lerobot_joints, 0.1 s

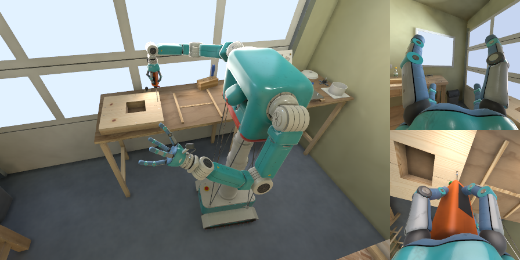R joints 50 62 -36 72 -106 95 37, 523 -475 239, 3 2 -100, -92 40 -2, 35, tips 0 -24 122, 25 0 121, 0 24 121, -24 0 122. L joints 5 11 3 117 -81 10 -121, 516 280 419, 83 -24 51, -55 -52 65, 126, tips 0 73 123, 73 0 123, 0 -73 123, -73 0 123. Torso joints 616. Base. Camera 448 718 910, -13 -70 -70, -99 16 3
{"right_j1.pos": 49.8, "right_j2.pos": 61.8, "right_j3.pos": -35.9, "right_j4.pos": 71.8, "right_j5.pos": -105.9, "right_j6.pos": 95.3, "right_j7.pos": 36.7, "right_grip.pos": 28, "right_thumb_x.pos": 0.0, "right_thumb_y.pos": -23.9, "right_thumb_z.pos": 121.6, "right_index_x.pos": 24.6, "right_index_y.pos": 0.0, "right_index_z.pos": 120.8, "right_middle_x.pos": 0.0, "right_middle_y.pos": 24.4, "right_middle_z.pos": 121.1, "right_ring_x.pos": -23.6, "right_ring_y.pos": 0.0, "right_ring_z.pos": 121.8, "left_j1.pos": 5.3, "left_j2.pos": 11.1, "left_j3.pos": 3.2, "left_j4.pos": 117.0, "left_j5.pos": -81.1, "left_j6.pos": 10.1, "left_j7.pos": -120.9, "left_grip.pos": 100, "left_thumb_x.pos": 0.0, "left_thumb_y.pos": 72.7, "left_thumb_z.pos": 123.1, "left_index_x.pos": 72.8, "left_index_y.pos": 0.0, "left_index_z.pos": 123.1, "left_middle_x.pos": 0.0, "left_middle_y.pos": -72.8, "left_middle_z.pos": 123.1, "left_ring_x.pos": -72.8, "left_ring_y.pos": 0.0, "left_ring_z.pos": 123.1, "t1.pos": 615.6, "forward.pos": 0.0, "left.pos": 0.0, "turn_left.pos": 0.0}

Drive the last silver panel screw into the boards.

{"right_j1.pos": 49.4, "right_j2.pos": 61.6, "right_j3.pos": -36.1, "right_j4.pos": 71.7, "right_j5.pos": -106.1, "right_j6.pos": 94.8, "right_j7.pos": 36.6, "right_grip.pos": 16, "right_thumb_x.pos": 0.0, "right_thumb_y.pos": 5.1, "right_thumb_z.pos": 103.7, "right_index_x.pos": -17.3, "right_index_y.pos": 0.0, "right_index_z.pos": 84.9, "right_middle_x.pos": 2.0, "right_middle_y.pos": -17.6, "right_middle_z.pos": 86.1, "right_ring_x.pos": 16.5, "right_ring_y.pos": 1.0, "right_ring_z.pos": 92.6, "left_j1.pos": 5.2, "left_j2.pos": 11.1, "left_j3.pos": 3.2, "left_j4.pos": 117.1, "left_j5.pos": -81.0, "left_j6.pos": 10.1, "left_j7.pos": -121.0, "left_grip.pos": 100, "left_thumb_x.pos": 0.0, "left_thumb_y.pos": 72.7, "left_thumb_z.pos": 123.1, "left_index_x.pos": 72.8, "left_index_y.pos": 0.0, "left_index_z.pos": 123.1, "left_middle_x.pos": 0.0, "left_middle_y.pos": -72.8, "left_middle_z.pos": 123.1, "left_ring_x.pos": -72.8, "left_ring_y.pos": 0.0, "left_ring_z.pos": 123.1, "t1.pos": 615.6, "forward.pos": 0.0, "left.pos": 0.0, "turn_left.pos": 0.0}
